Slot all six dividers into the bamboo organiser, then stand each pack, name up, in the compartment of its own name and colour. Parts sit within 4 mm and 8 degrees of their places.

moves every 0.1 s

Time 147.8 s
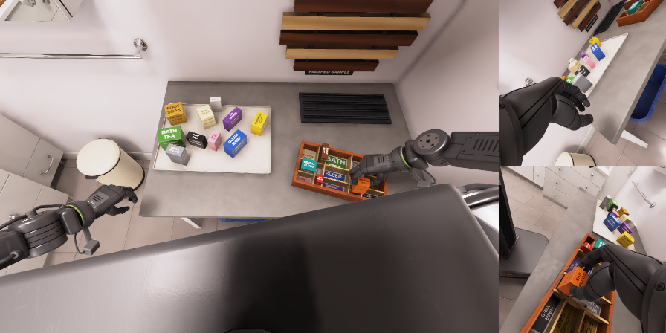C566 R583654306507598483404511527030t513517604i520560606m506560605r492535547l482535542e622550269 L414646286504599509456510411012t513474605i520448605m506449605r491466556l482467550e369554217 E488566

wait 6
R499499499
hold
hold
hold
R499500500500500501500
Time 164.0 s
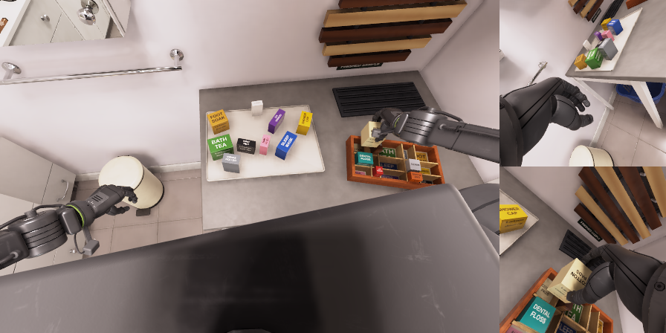C566 R597642345510599506513493599052t513508605i520573606m505572605r491535547l482535543e622558265 L414646286504599509456510411012t513474605i520448605m506449605r491466556l482467550e369554217 E488566

hold
hold
hold
R499502499499499500500
R499506499497498500500
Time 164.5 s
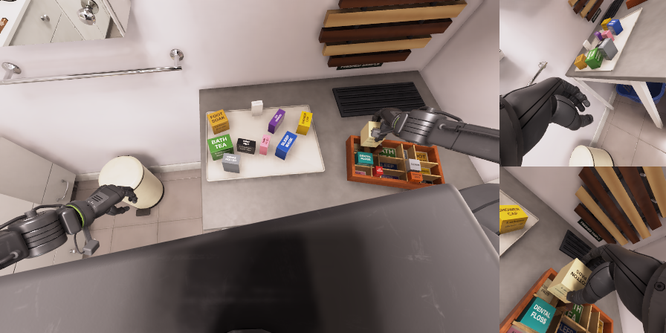C566 R596642345509599506513493599052t513508605i520573606m505572605r491535547l482535543e622559265 L414646286504599509456510411012t513474605i520448605m506449605r491466556l482467550e369554217 E488566

R499511500
R499516500
R499519499
R499520499
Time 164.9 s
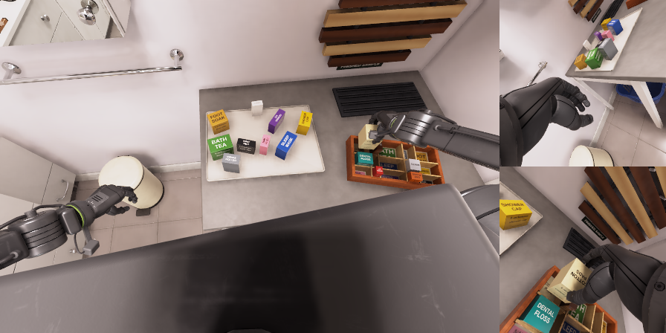C566 R596647345509600503512496599052t513508605i520573606m505572605r491535547l482535543e621565264 L414646286504599509456510411012t513474605i520448605m506449605r491466556l482467550e369554217 E488566

R499517499
R499513499
R499508498
R499505498
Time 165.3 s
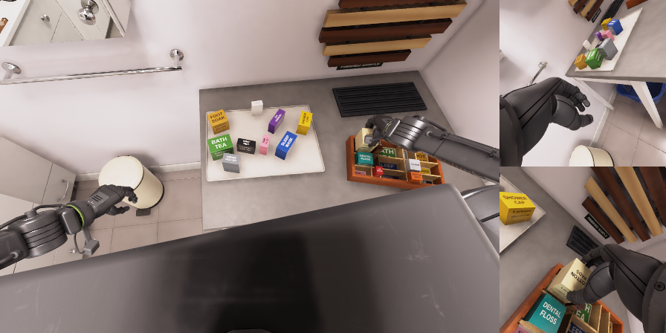C566 R596652345509600503512496599052t513508605i520573606m505572605r491535547l482535543e619571262 L414646286504599509456510411012t513474605i520448605m506449605r491466556l482467550e369554217 E488566

R498502497
R497501497
R497501497
R499503498
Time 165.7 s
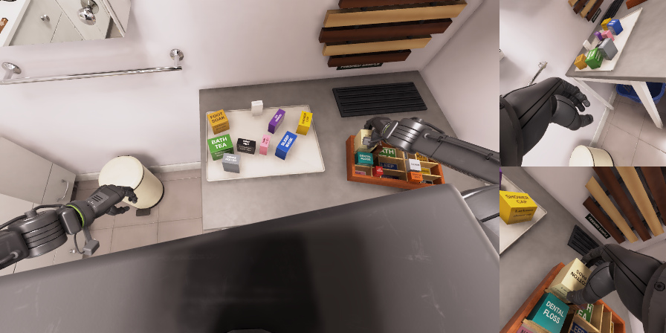C566 R595652344509599503512495599052t513508605i520573606m505572605r491535547l482535543e619572262 L414646286504599509456510411012t513474605i520448605m506449605r491466556l482467550e369554217 E488566

R502508500499500503500
R504513502497500505500
R506517503496500507500
R507519503495500507500
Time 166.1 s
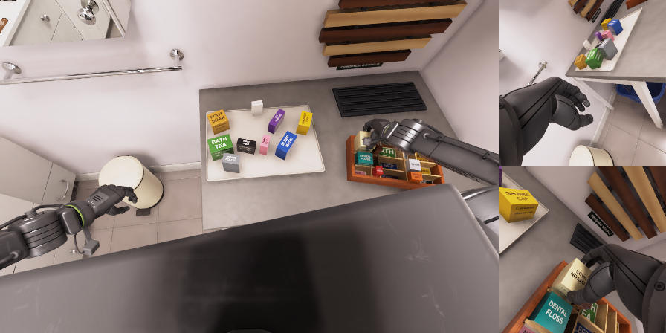C566 R596655345506600502512498599052t513508605i520573606m505572605r491535547l482535543e618574262 L414646286504599509456510411012t513474605i520448605m506449605r491466556l482467550e369554217 E488566

R506517502497500506500
R503513501
R501508500
hold
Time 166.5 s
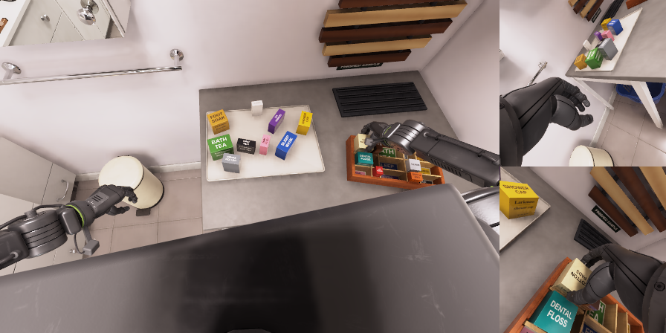C566 R597661345500600498512502599052t513508605i520573606m505572605r491535547l482535543e617576263 L414646286504599509456510411012t513474605i520448605m506449605r491466556l482467550e369554217 E488566

hold
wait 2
R500499499t500506500i500498500m500497500
R500498499t501500500i500500501m500499500
R500497499t500499500i500501500m500501500
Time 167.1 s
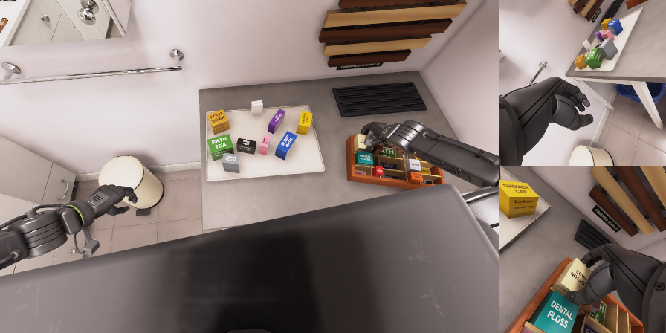C566 R597661345500600498512502599053t513507605i520573606m505573605r491535547l482535543e617576264 L414646286504599509456510411012t513474605i520448605m506449605r491466556l482467550e369554217 E488566

R500496499t500499500i500501500m500502500
R500492499t500498500i500502500m500502500
R500488499t500498500i500503500m500503500
R500485499t500497500i500503500m500503500
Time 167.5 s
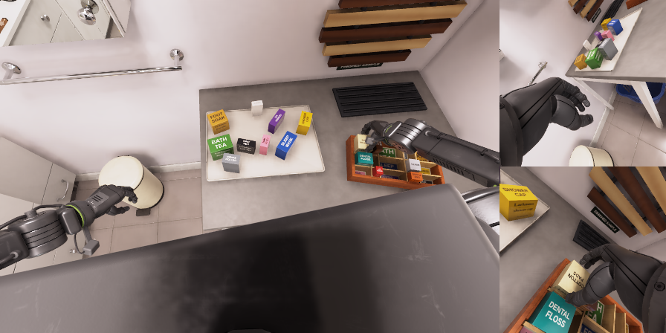C566 R597659345500600498512502599058t514505605i520576606m506575605r491535547l482535543e617575264 L414646286504599509456510411012t513474605i520448605m506449605r491466556l482467550e369554217 E488566

R500485498t499497500i500501500r500499502l500499502
R500489498r500499505l500499504
hold
hold
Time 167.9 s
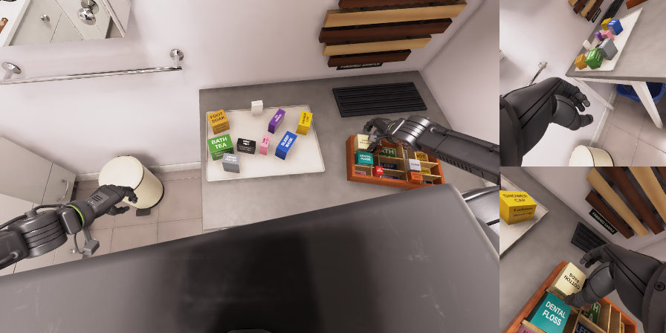C566 R597656345500600498512502599063t513502605i520577606m506577605r491534551l481534546e619571264 L414646286504599509456510411012t513474605i520448605m506449605r491466556l482467550e369554217 E488566

Rr500500502l501499503
R500499499l501499503
Rr500500502
R499498499t500502500m500497500r500499503l500500502
R494494502t500507500i500495500m500492500
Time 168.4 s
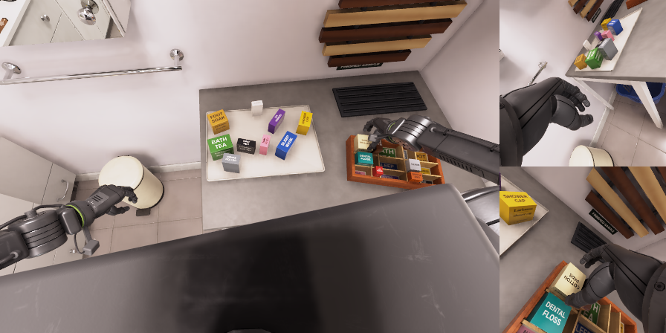C566 R597655345500600498512502599061t513503605i520577606m506576605r491534555l482533550e619571264 L414646286504599509456510411012t513474605i520448605m506449605r491466556l482467550e369554217 E488566

R486490506500499500500t500511500i500491500m500488500r500500501
R471490513500498500500t500511500i500491500m500488500
R455492520500496500500t500510500i500491500m500495500
R440496527500494500500t500503500m500495500
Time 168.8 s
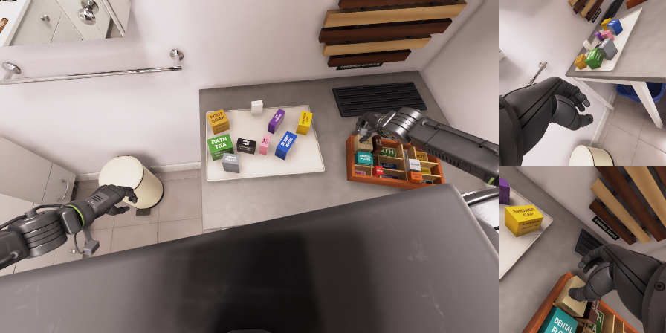C566 R588653350500600498510502600037t513515605i520565606m506564605r491534555l482533550e617575266 L414646286504599509456510411012t513474605i520448605m506449605r491466556l482467550e369554217 E488566

R430498531500493500500t500503500i500494500
R424499534501493500500i500497499m500498499
R421498535501493500500t500507499i500495499m500496499r500500499l501500499
R421498536501493500500t500501500i500498500m500499500r501500500l501500500
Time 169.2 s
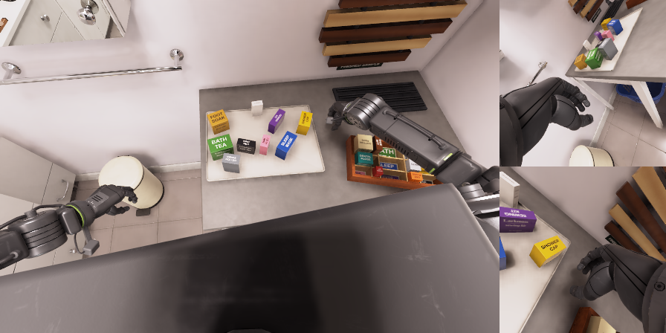C566 R565653360501600498502502600028t513519604i520560605m506560605r491534555l482533550e605590274 L414646286504599509456510411012t513474605i520448605m506449605r491466556l482467550e369554217 E488566

R421498535501492500500i501500500e447531541
R421498535501492501500t500498500i500501500r500500501
R421498535501492501500m500501500
R421498535501493501500
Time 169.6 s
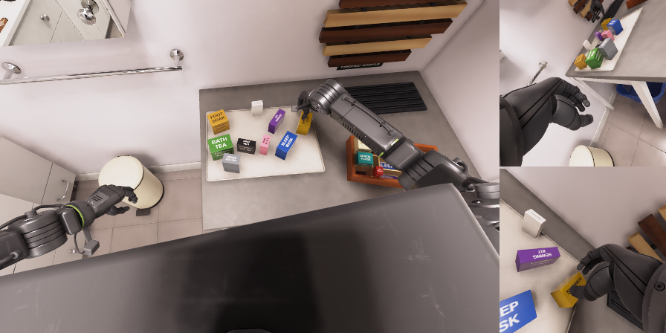C566 R540653372500600498494502600030t513518604i520560605m506560605r492534556l482533550e588599286 L414646286504599509456510411012t513474605i520448605m506449605r491466556l482467550e369554217 E488566

R422498535501493500500
R423498535501493500500
R426499533501493500500
R436503528501494501500
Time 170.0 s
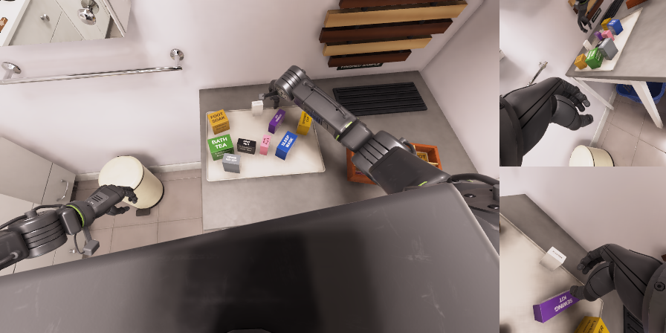C566 R516653383501600499486501599030t513518604i520560605m506561605r492534556l482533550e567601299 L414646286504599509456510411012t513474605i520448605m506449605r491466556l482467550e369554217 E488566

R449507522501495501500
R467512514
R482514508501498500500
R493512503
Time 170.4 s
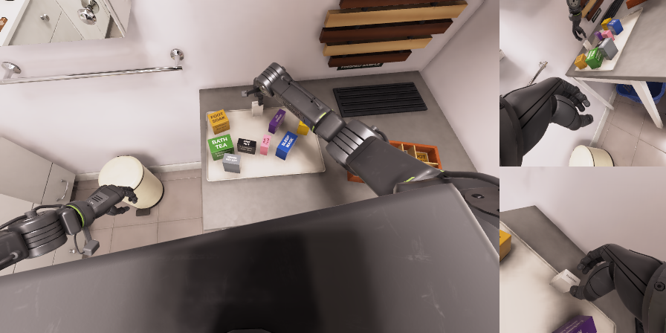C566 R505656388501600499483501598030t513518604i520560605m506561605r492534556l482533550e553599304 L414646286504599509456510411012t513474605i520448605m506449605r491466556l482467550e370554217 E488566

hold
hold
hold
hold
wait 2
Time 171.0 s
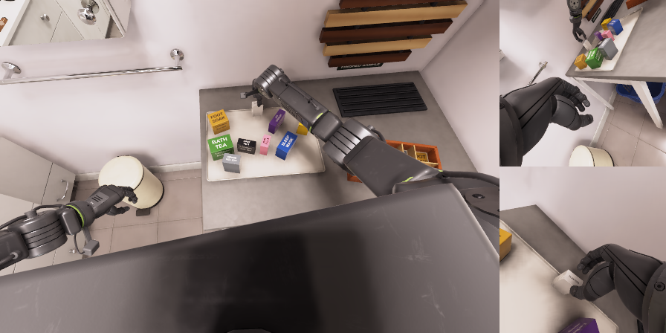C566 R504657388501600500482500598030t513518604i520560605m506561605r492534556l482533550e552599304 L414646286504599509456510411012t513474605i520448605m506449605r491466556l482467550e370554217 E488566

R502499499
hold
hold
R502500500
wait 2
R501499499
hold
R501500499
R501503499
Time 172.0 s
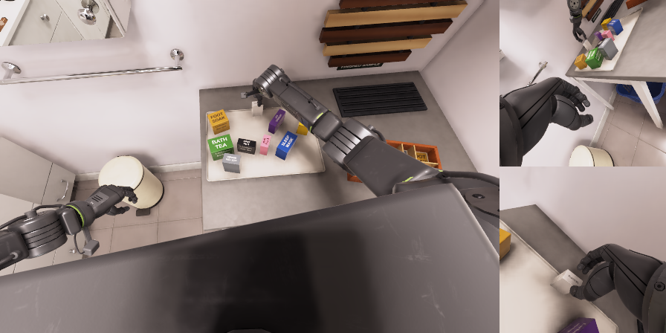C566 R505658388501600500483501598030t513518604i520560605m506561605r492534556l482533550e552599304 L414646286504599509456510411012t513474605i520448605m506449605r491466556l482467550e370554217 E488566

R501507500
R500511499
R500513499
R501512499
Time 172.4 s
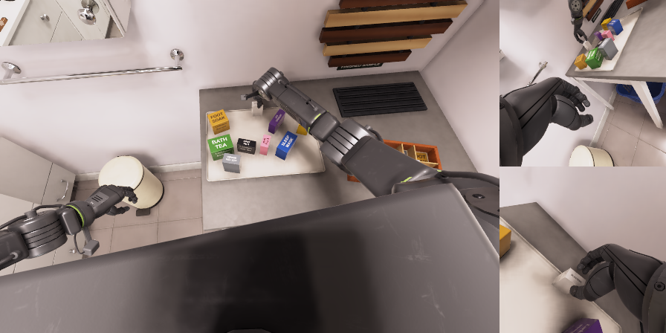C566 R505660388501600500483501598030t513518604i520560605m506561605r492534556l482533550e550599304 L414646286504599509456510411012t513474605i520448605m506449605r491466556l482467550e369554217 E488566

R502508499
hold
hold
R501500499
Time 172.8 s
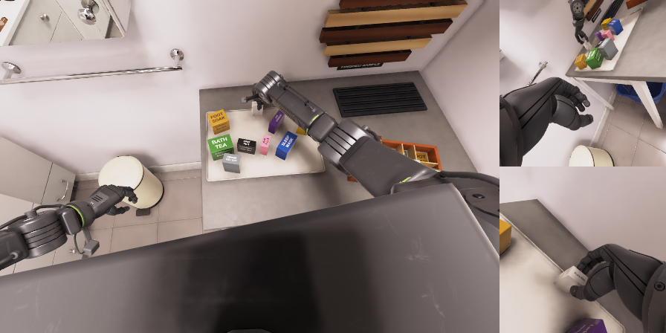C566 R505663388501600500483501598030t513518604i520560605m506561605r492534556l482533550e549599304 L414646286504599509456510411012t513474605i520448605m506449605r491466556l482467550e369554217 E488566

hold
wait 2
Rt500505500i500495500m500495500
R501500499
Rt500505500i500495500m500495500
